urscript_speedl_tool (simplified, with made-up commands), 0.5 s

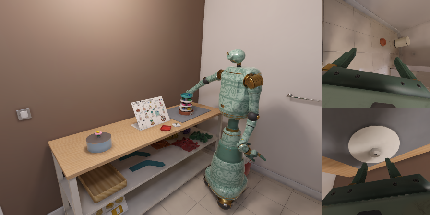R 336 701 2392, -20 84 50, -92 1 -39, 52. L 885 933 1356, 79 60 -10, 34 -57 -75, 110. Base. Camera 1621, 0 30 95, 100 0 0

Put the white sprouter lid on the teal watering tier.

right: speedl(in_tool([0.031, 0.003, 0.047, 0.00, 0.00, 0.00]), a=5)
right: rq_move(135)
left: speedl(in_tool([0.000, 0.000, 0.000, 0.00, 0.00, 0.00]), a=5)
left: rq_move(0)
set_base([0.000, 0.000, 0.000])
